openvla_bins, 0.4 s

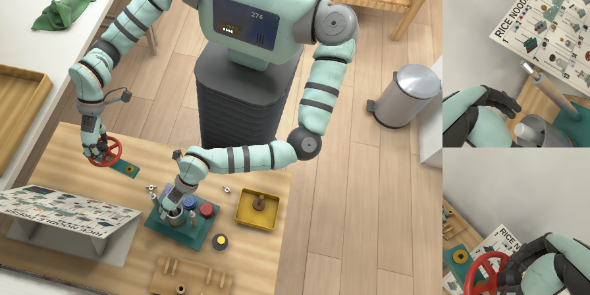R -313 2 879, -1 45 89, -25 86 -44, 20, tips 13 19 105, 21 51 105, 5 52 105. L -144 179 1002, -5 45 89, 64 -67 38, 56, tips 13 -5 105, 20 -74 106, 6 -73 105. Base. Camera 1164, 1 -45 -89

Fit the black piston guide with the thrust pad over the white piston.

128 128 128 128 128 128 16 128 128 128 128 128 128 128 128 128 128 125 121 128 128 128 179 128 128 128 128 128 128 128 128 128 128 128 128
